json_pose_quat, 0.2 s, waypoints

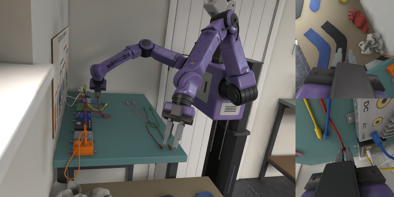R 581 -407 867, -9 -51 -86, 98 -19 1, 10. L 466 446 993, 34 42 -84, 77 -64 -1, 20. Base. Camera 777 1058 1349, -32 -90 -31, -95 30 11
{"right": {"position": [0.581, -0.407, 0.867], "rotation": [0.174, 0.746, 0.610, -0.203], "gripper": 0.010}, "left": {"position": [0.466, 0.446, 0.993], "rotation": [0.123, -0.868, -0.407, -0.256], "gripper": 0.020}, "base": [0.000, 0.000, 0.000]}

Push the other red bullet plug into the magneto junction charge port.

{"right": {"position": [0.582, -0.414, 0.885], "rotation": [0.075, 0.850, 0.508, -0.122], "gripper": 0.000}, "left": {"position": [0.466, 0.445, 0.993], "rotation": [0.124, -0.869, -0.404, -0.257]}}
